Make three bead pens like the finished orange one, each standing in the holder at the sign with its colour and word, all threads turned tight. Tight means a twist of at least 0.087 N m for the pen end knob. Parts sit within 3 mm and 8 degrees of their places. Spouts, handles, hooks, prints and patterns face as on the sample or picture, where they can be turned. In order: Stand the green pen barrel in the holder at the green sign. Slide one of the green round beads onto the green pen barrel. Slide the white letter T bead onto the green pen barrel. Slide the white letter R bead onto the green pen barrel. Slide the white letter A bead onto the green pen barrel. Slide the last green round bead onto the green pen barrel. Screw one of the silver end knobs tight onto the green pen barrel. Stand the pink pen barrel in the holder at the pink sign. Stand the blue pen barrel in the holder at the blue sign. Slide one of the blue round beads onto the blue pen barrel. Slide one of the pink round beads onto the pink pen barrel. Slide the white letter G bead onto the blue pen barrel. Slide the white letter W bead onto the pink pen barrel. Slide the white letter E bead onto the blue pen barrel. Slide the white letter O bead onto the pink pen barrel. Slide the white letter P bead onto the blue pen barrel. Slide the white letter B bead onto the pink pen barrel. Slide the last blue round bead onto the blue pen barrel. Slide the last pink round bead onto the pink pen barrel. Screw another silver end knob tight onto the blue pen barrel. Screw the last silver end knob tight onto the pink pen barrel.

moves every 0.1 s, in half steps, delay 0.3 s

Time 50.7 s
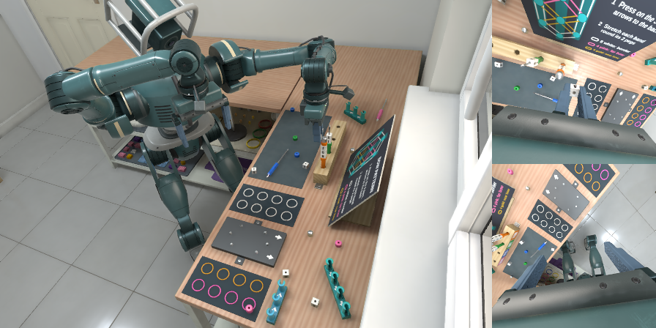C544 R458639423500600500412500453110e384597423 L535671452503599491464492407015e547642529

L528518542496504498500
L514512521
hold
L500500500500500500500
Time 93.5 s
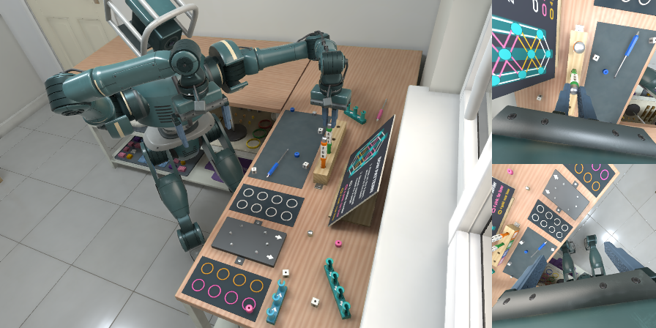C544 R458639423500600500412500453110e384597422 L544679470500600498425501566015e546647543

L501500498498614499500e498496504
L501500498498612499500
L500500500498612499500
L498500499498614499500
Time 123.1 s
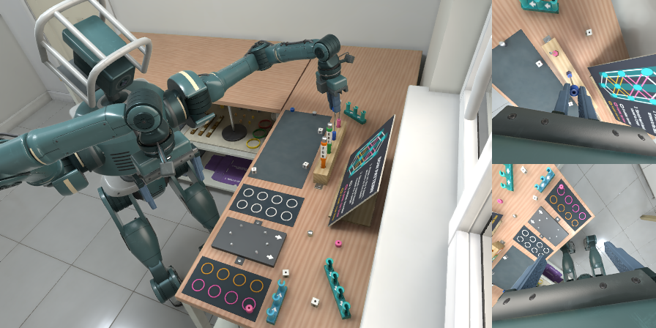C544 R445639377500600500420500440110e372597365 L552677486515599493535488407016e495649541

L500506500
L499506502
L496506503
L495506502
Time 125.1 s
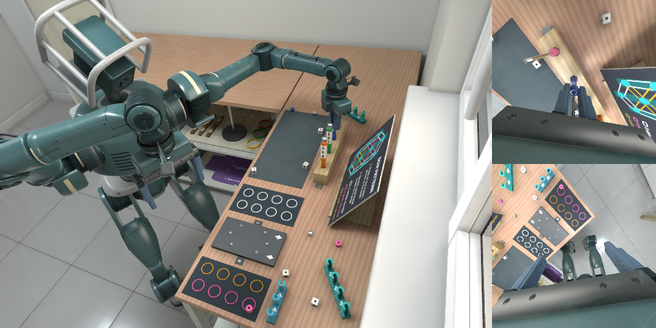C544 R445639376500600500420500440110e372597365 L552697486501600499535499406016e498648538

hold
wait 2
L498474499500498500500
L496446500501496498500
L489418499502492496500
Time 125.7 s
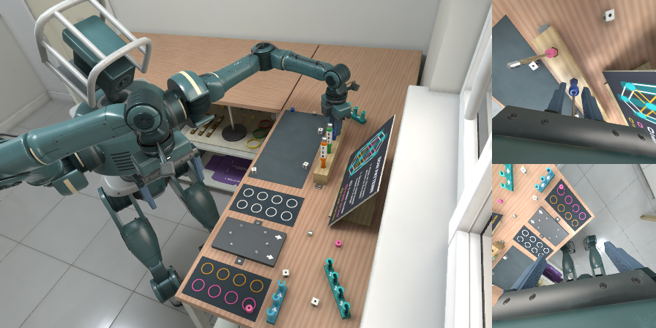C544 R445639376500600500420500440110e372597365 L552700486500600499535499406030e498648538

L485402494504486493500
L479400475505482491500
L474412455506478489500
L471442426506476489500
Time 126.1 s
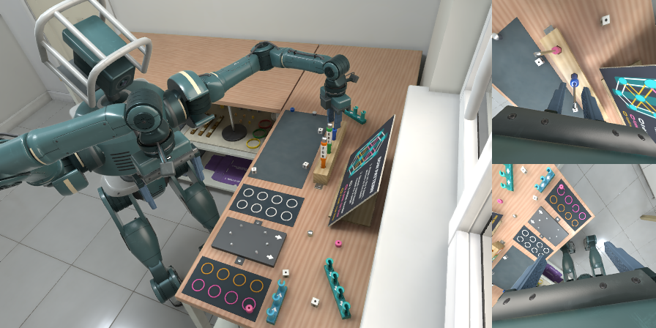C544 R445639376500600500420500440110e372597365 L551689486502600500538499408030e498648538

L469472403507476490500
L470496389507478490500
Re500500500 L471508388507478490500e543488418
L471516390506478492500
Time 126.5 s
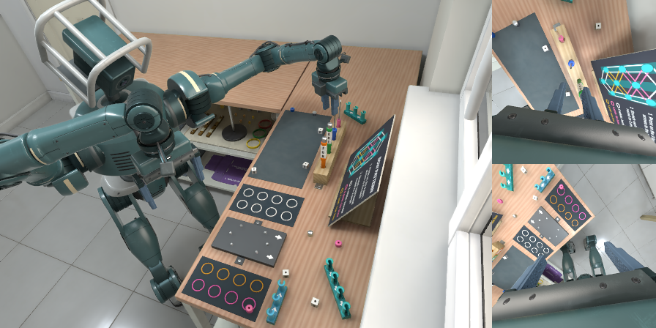C544 R445639377500600500420500440110e372597365 L545670474510599505554499416030e506647528

L474518390506480492500
L474528390505480494500
L476530390505482494500e520476397
L475530392506482492500e510456399
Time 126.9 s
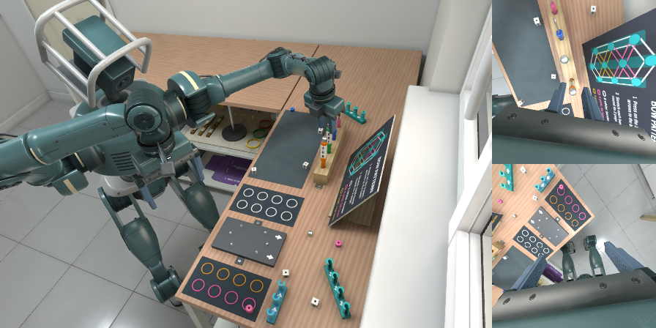C544 R445639377500600500420500440110e372597365 L539672450515598513567499426030e514644509

L476528390506482492500e501452390
L478532391505482494500e492462385
L481536393505482494500e483474381
L482538396507480495500e474492376
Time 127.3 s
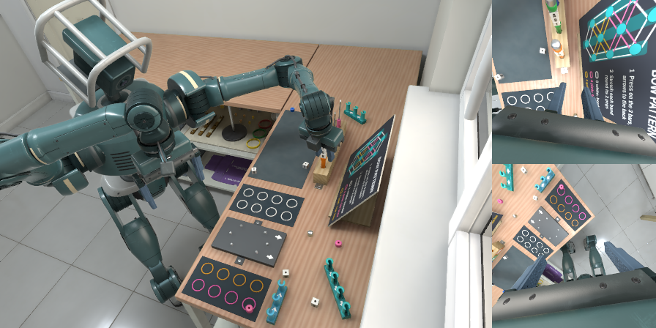C544 R445639377500600500420500440110e372597365 L533678427518596520577500436030e517637486

L485542395507482495500e465512371
L492550399507484495500e455526375
L503560407507484495500e442536377
L524576436505486496500
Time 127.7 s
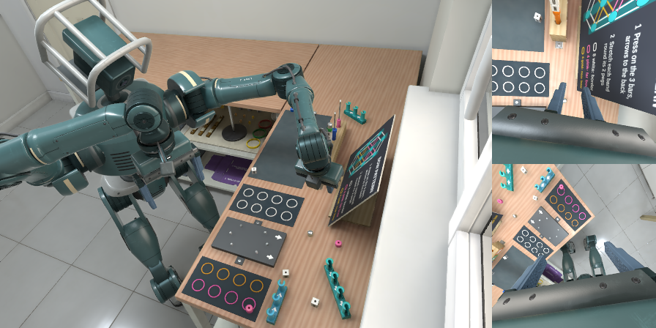C544 R445639377500600500420500440110e372597365 L529686403518594529585500448030e512635459

L542582468503492499500
L546570490500496500500
L534550500
L519526503500500500500
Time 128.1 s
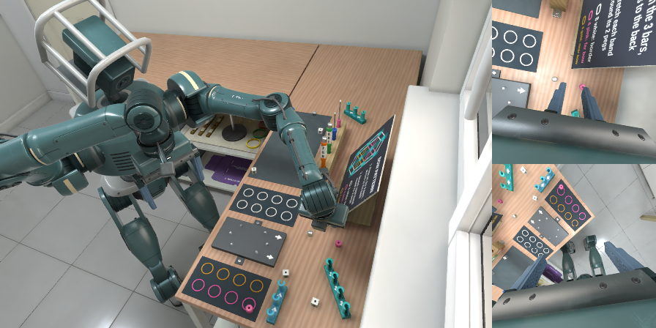C544 R445639376500600500420500440110e372597365 L532700387517592536591500458030e501645438

hold
L502502501
hold
hold
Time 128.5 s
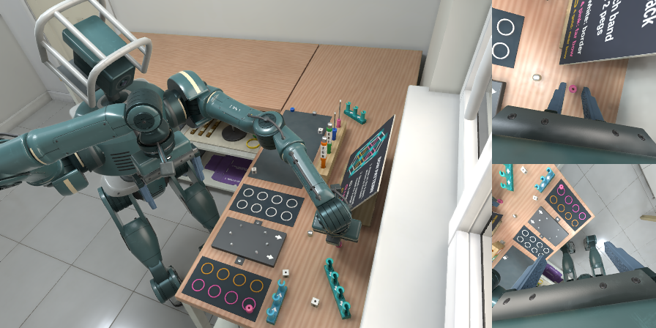C544 R445639377500600500420500440110e372597365 L537709386516592536591500459030e498650434

hold
L501522498
L501542498
L500548500
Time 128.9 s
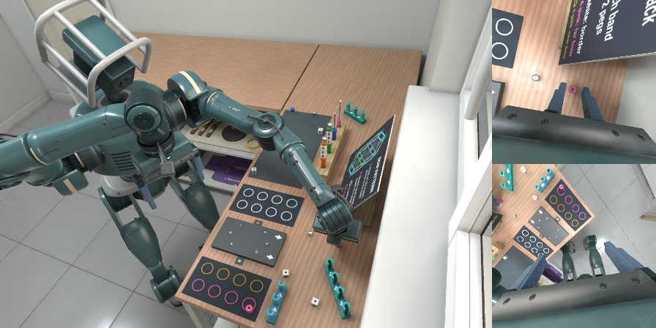C544 R445639376500600500420500440110e372597365 L538709386516592536591500459030e498650434

L500538500
L500522500
hold
hold
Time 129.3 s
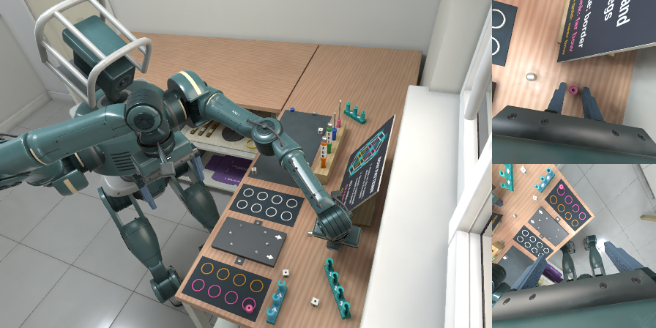C544 R445639376500600500420500440110e372597365 L538717386516592536591500459030e496655432

L500500500500500500470
hold
hold
hold
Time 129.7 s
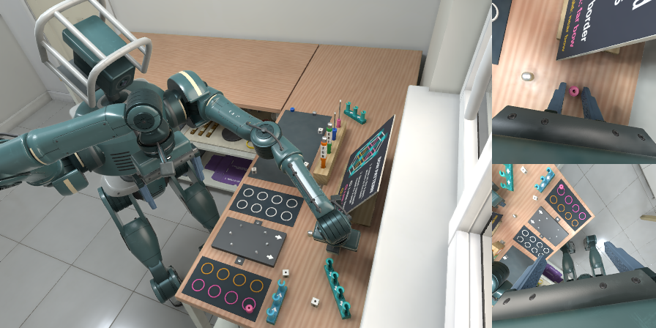C544 R445639377500600500420500440110e372597365 L538719386516592536591500459030e496656432

hold
hold
L496478498500502500500
L488454496501504498500
L469434491501512498500e523450521
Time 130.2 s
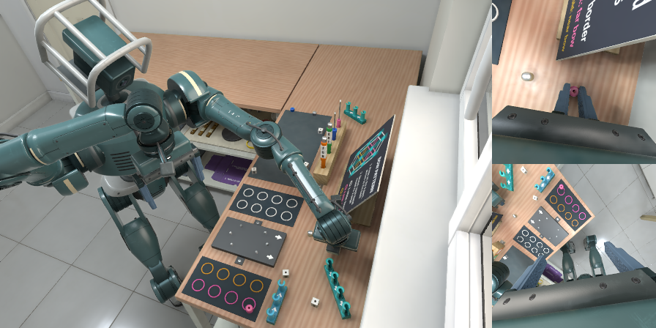C544 R445639376500600500420500440110e372597365 L538719386516592536591500459016e496656432

L453428487501520498500e522442527
L464428513501530498500
L484436548501536498500
L506446575501536498500
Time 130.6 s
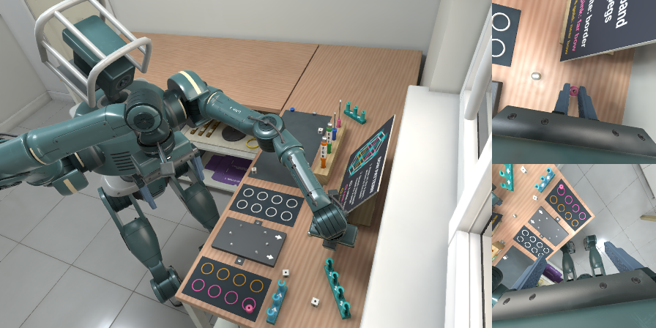C544 R445639377500600500420500440110e371597365 L533708384520592535588499453016e500646437

L520456587501536498500
L531462593502536496500e539470615
L535466597502536496500e531476622
L537470598501534498500e522488622
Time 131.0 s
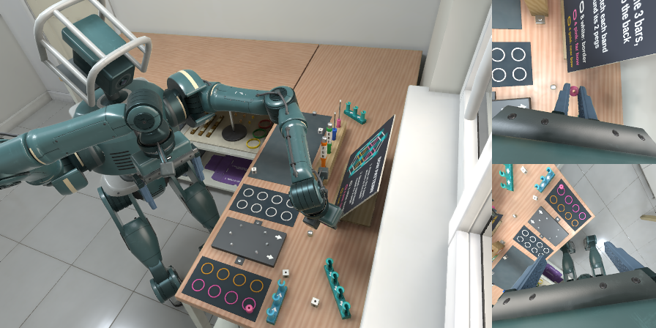C544 R445639377500600500420500440110e371597365 L530696393529591530575497434016e509638451

L540472597499534497500
L540474597499532497500
L540472596501532498500
L541474598501532498500
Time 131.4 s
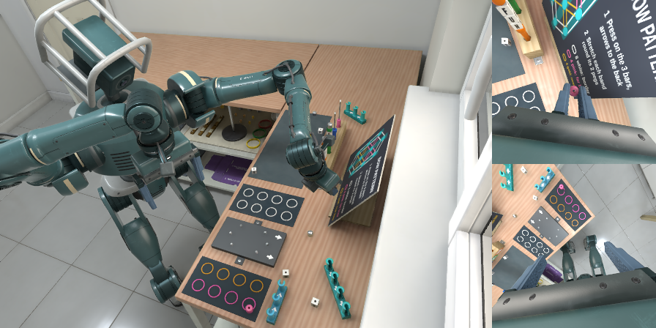C544 R445639377500600500420500440110e372597365 L538688416540590519552495415016e516634484

L540476597499532497500
L538476596500532496500
L539476599500532496500
L538478601499532497500
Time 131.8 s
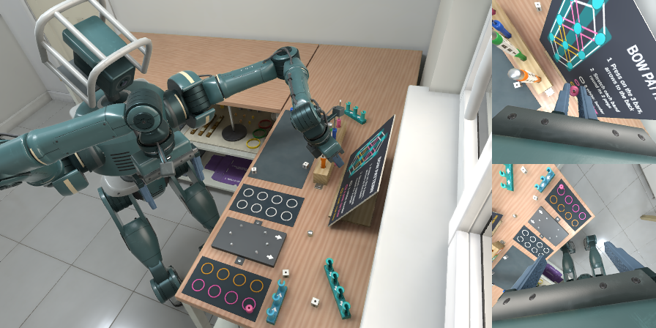C544 R445639376500600501420500440110e372597365 L546682437545589507530493405016e513639510

L534480599498532499500
L533480601499532497500
L530484602499532497500e446556560
L527488604499534497500
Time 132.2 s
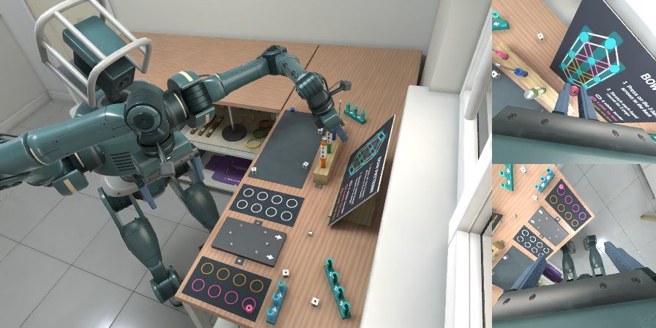C544 R445639376500600501420500440110e372597365 L554677458548588495506491401016e503650532

L521492603496534498500
L513496604498532499500
L508502601499532497500
L505504581499526497500
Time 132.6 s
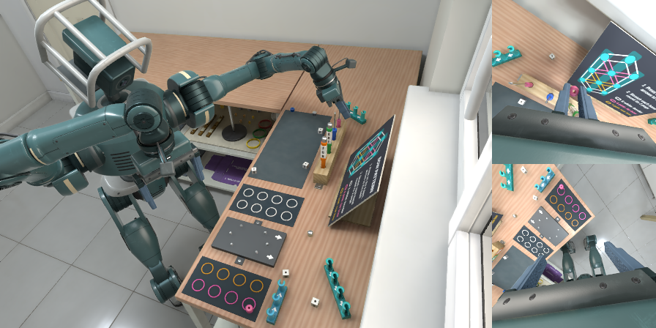C544 R445639377500600500420500440110e372597365 L561673480547586482481489402016e491661543

L502502557498518499500e479520509
L501500528e493514501
L502502510
hold
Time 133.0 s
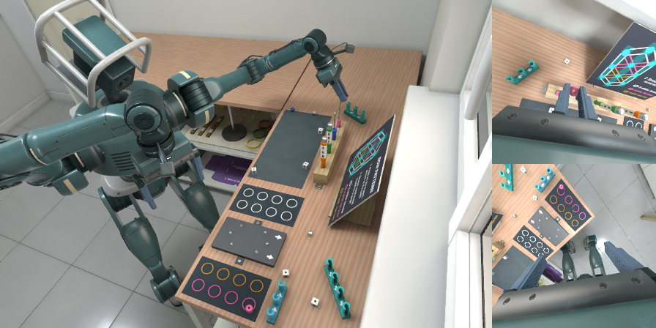C544 R445639377500600500420500440110e372597365 L562673500544585471462488408016e484667548

hold
hold
L497500501500502500500
L494502503
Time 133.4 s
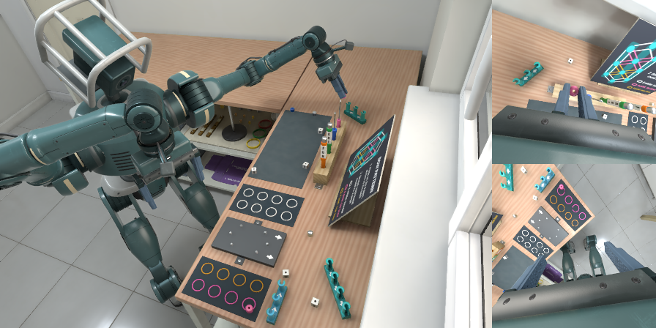C544 R445639376500600500420500440110e372597365 L562674502543585470460488409016e483668548

L490504506
L490506506
L494508503502500501500
L499508502
L500508500
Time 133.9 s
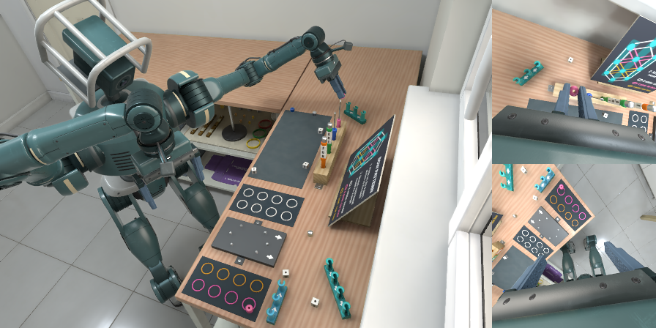C544 R445639377500600500420500440110e372597365 L561674503543585469459488410016e482669549

L500508500
L500508500
L500506500
L499504502
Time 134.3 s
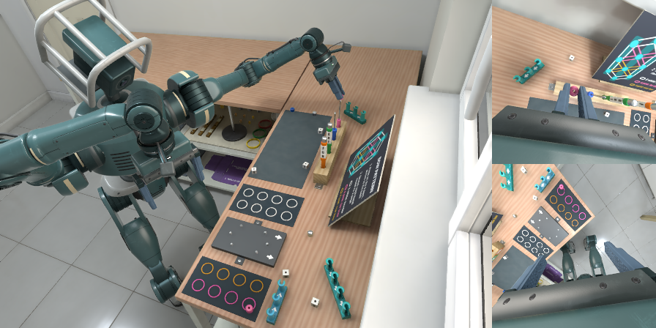C544 R445639376500600500420500440110e372597365 L561676503542586470459489410016e481669549

L497504505
L497506505
L498506504
L500508500503500499500
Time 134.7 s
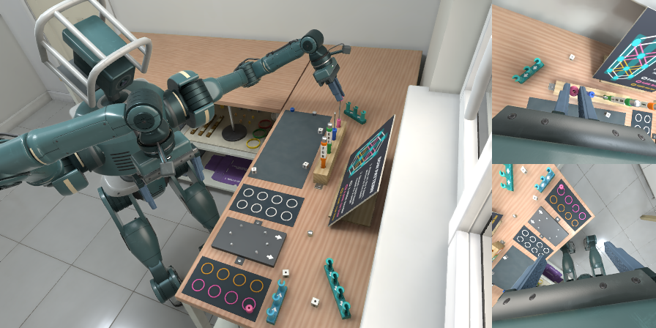C544 R445639376500600500420500440110e372597365 L560677503542586470459489410016e480670549

L500508500506500501500
L500506500
hold
hold
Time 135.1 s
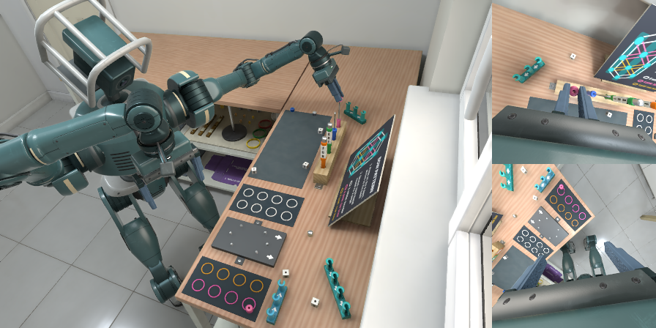C544 R445639376500600500420500440110e372597365 L560679504543586471459489409016e480670550

hold
L501512498512500504500
L503524495520500508500
L503540495519500507500
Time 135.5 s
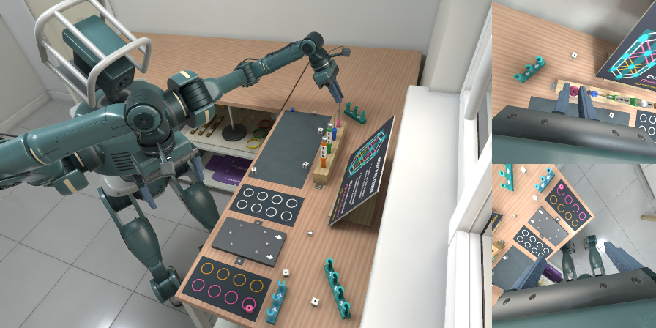C544 R445639376500600500420500440110e372597365 L560679504542586472459491409016e480670550

L502550496e497504501
L501556498502502501500e489514503
L501558498e487514504
L500548500500500500500
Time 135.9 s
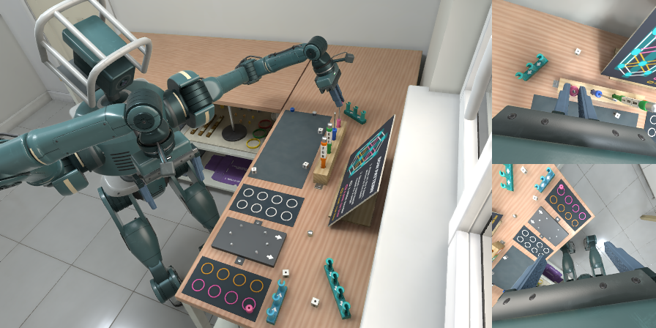C544 R445639376500600500420500440110e372597365 L561684503538591482459499409016e482667549

L498532499500498500514
L498516499
hold
hold
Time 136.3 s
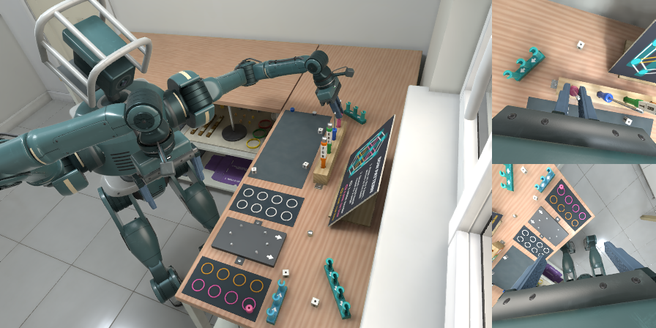C544 R445639377500600500420500440110e372597365 L561697503538591483459500409016e479669550

hold
hold
L486488506500506500500
L468478510500514500500
L453476512500530500500
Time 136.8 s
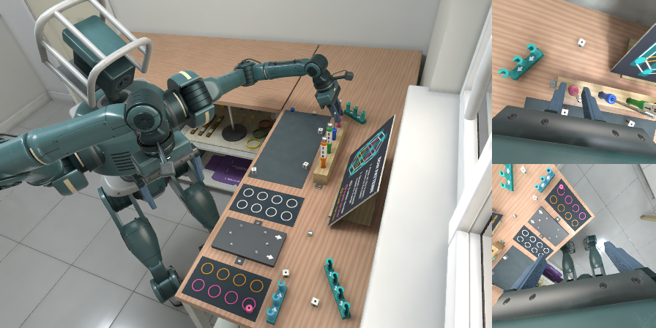C544 R445639376500600500420500440110e372597365 L561698503538591483459500409030e479669550

L447480511500546500500e464518513
L445484505500556500500e471518508
L445488501500560500500e477512506
L446492495502560501500e481506506
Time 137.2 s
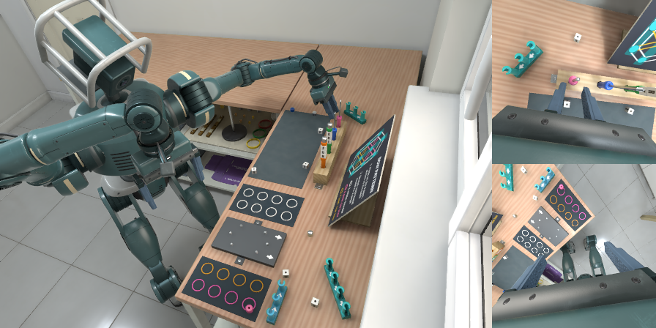C544 R445639376500600500420500440110e372597365 L553694505535591477445500416030e473672553

L447496486502560501500e489504503
L447502477499558502500e492504503
L449506469499558502500e497502501
L449508464500558500500e500488504
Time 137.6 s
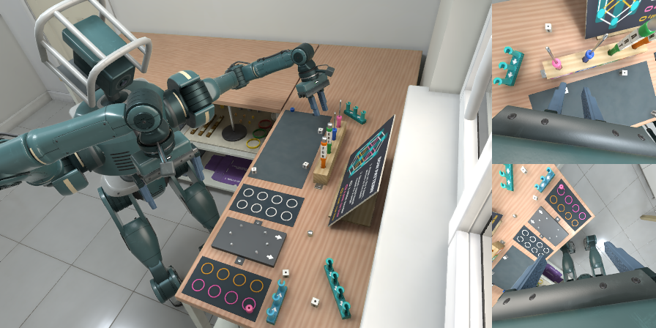C544 R445639377500600500420500440110e372597365 L543692505524591466418501443030e469674554

L450510458500558500500e500476509
L450512454500558500500e511482501
L449514451500556500500e516492495
L448516453500556500500e520494492
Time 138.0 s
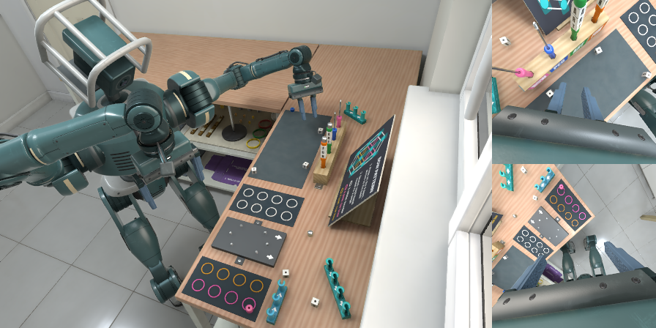C544 R445639376500600500420500440110e372597365 L530693497505591459401501489030e468672555

L445516453500556500500e523492491
L443516454501556503500e525492491
L443518457501556503500e525494491
L442518461500556500500
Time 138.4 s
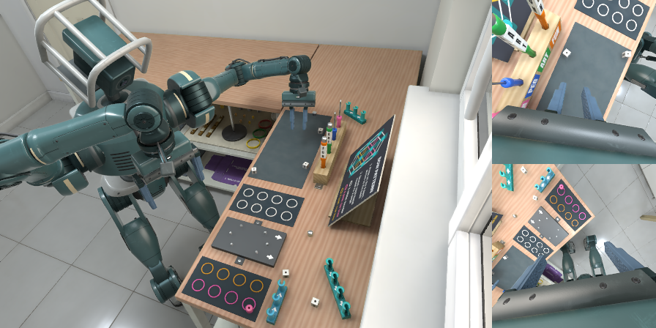C544 R445639377500600500420500440110e372597365 L519696487488591461405501532030e472670554

L439518461500556500500
L435518464500556500500
L435520468499556502500e530488486
L433520472499556502500e532490483
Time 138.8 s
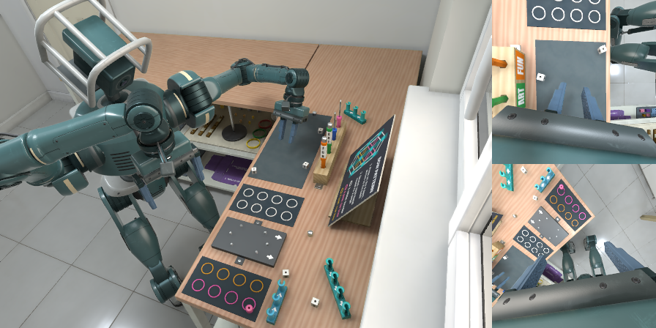C544 R445639377500600500420500440110e372597365 L506700478473592471427500568030e478667552

L432520471500554500500e538482479
L433518472500552500500e543478473
L439518475500550500500
L451514481500540500500
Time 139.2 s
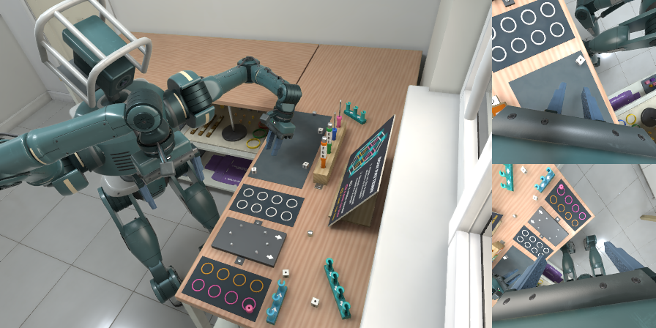C544 R445639377500600500420500440110e372597365 L491704471463592484462500592030e485664548

L465510489499526502500
L483504493499512502500
hold
hold
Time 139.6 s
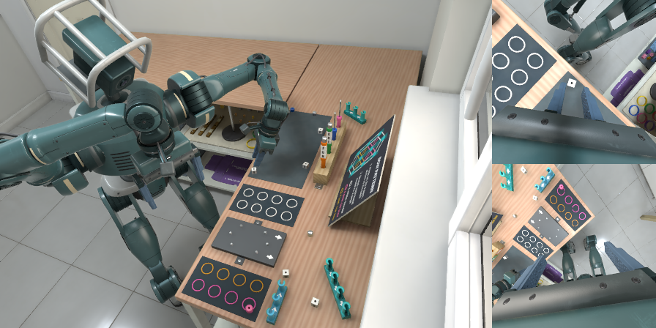C544 R445639376500600500420500440110e372597365 L479708466460592498494500600030e494659542

hold
L502522501498506499500
L502542501498512499500e510482494
L500546500e514474490
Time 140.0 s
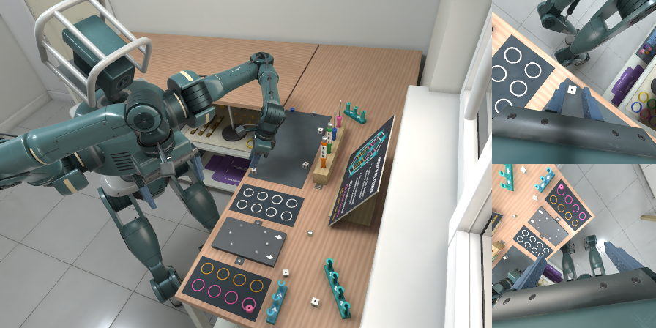C544 R445639377500600500420500440110e372597365 L478708466459591499497500600030e494658541

L500536500500504500500
L500520500
hold
L500502500
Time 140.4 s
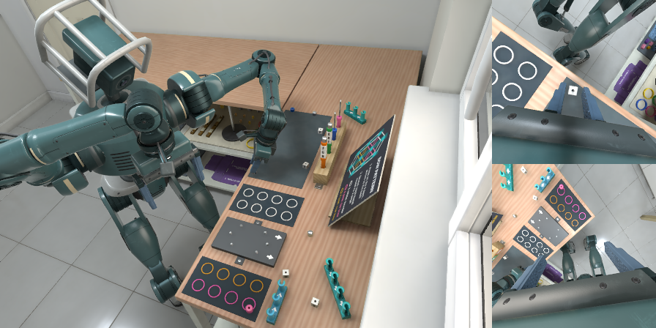C544 R445639376500600500420500440110e372597365 L478716466459591501503500600030e497654539

L500500500500500500470
hold
hold
hold
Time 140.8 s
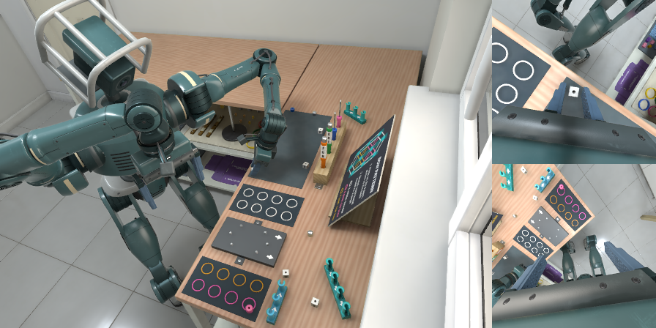C544 R445639376500600500420500440110e372597365 L478718466459591501503501600030e497654539

hold
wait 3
L506480501500496500500
L519456503502490501500
L543444509504478502500
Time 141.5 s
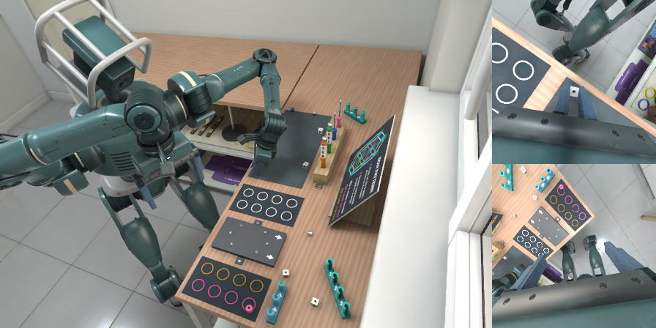C544 R445639377500600500420500440110e372597365 L478718466459591501503501600015e497654539

L569440515503466504500
L582440520502458505500
L584440521503456506500
L586440522504456505500e494508503
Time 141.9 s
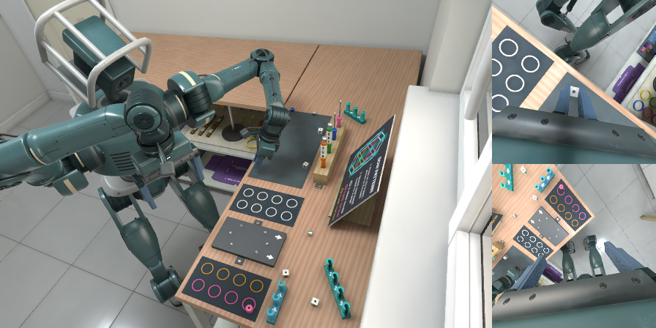C544 R445639376500600500420500440110e372597365 L484708467459591497492499600015e493656543

L586438522504456505500e501508498
L583436523502458505500
L582432525502460505500
L582434525502460505500
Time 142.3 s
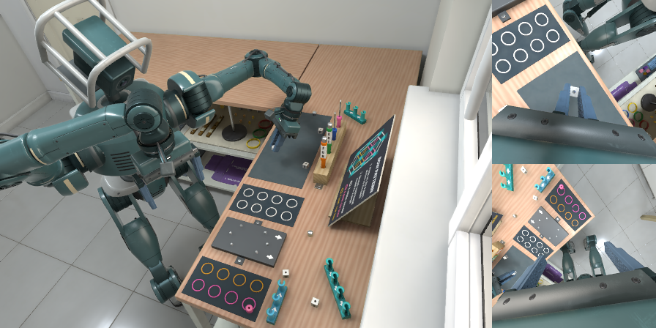C544 R445639376500600500420500440110e372597365 L503695472458590485460497592015e490658545

L585438524502460505500
L590450522500460504500
L595462520500458504500
L600478520500458504500
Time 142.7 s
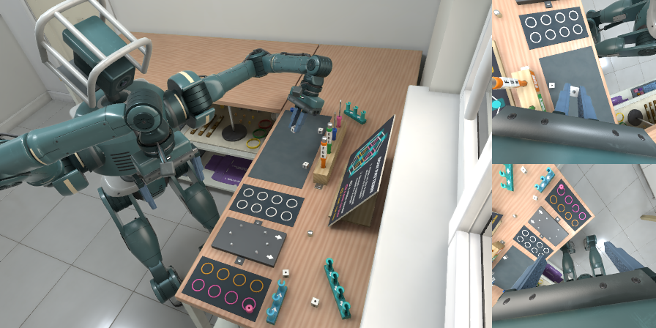C544 R445639376500600500420500440110e372597365 L521681477460588473434493575015e493656542

L596494519501462503500
L578502514501470503500
L556504509500478500500
L528502503
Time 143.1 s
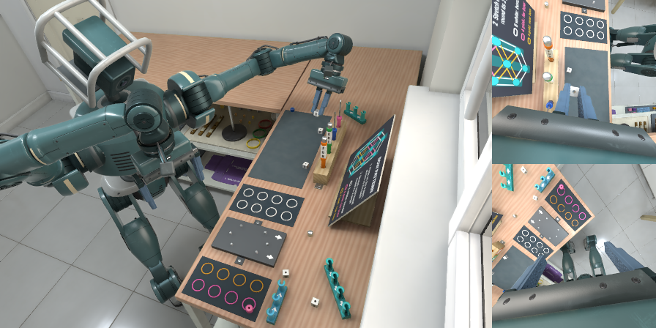C544 R445639377500600500420500440110e372597365 L541673482466586461415490552015e499652537

L508502502
hold
L500502500
hold
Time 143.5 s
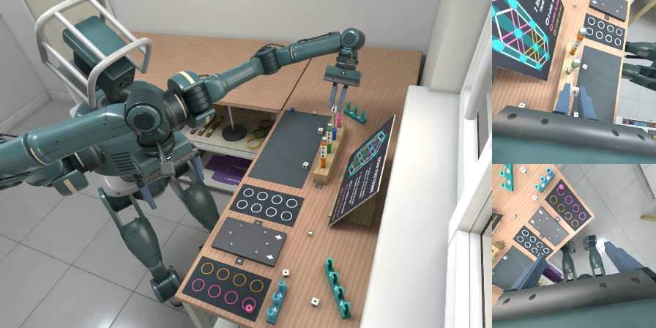C544 R445639377500600500420500440110e372597365 L551673484471585457409490541015e501650534

L503502504
L505504507
L505506507
L505506507
L503506506
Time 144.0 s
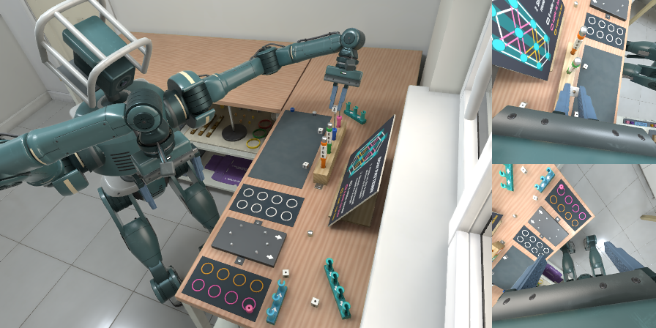C544 R445639376500600500420500440110e372597365 L551674484471586457409490541015e501650534

L503508504
L502510501
L500508500
L500506500
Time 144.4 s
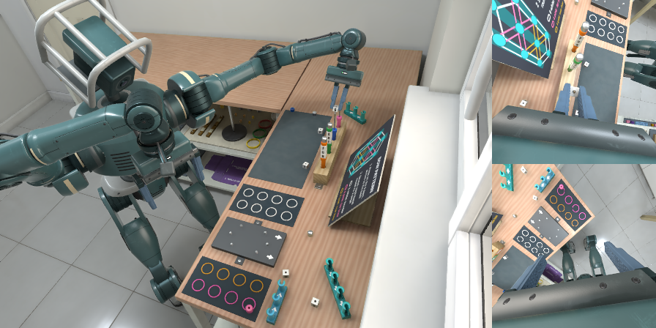C544 R445639376500600500420500440110e372597365 L552675486471586457409490541015e501650534

L500506500
L502506501
L504506502
L505506503
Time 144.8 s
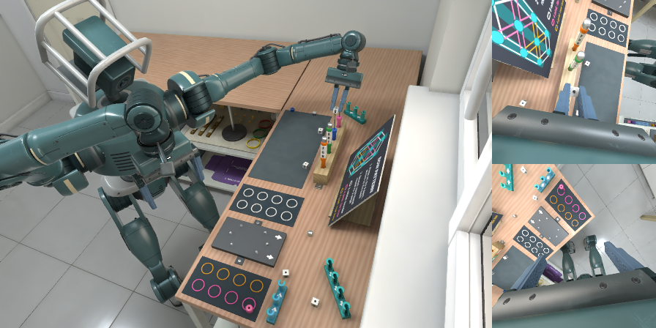C544 R445639377500600500420500440110e372597365 L553677486471586457409490541015e501650535

L504506502
L502506501501500498500
L500508500503500495500
hold
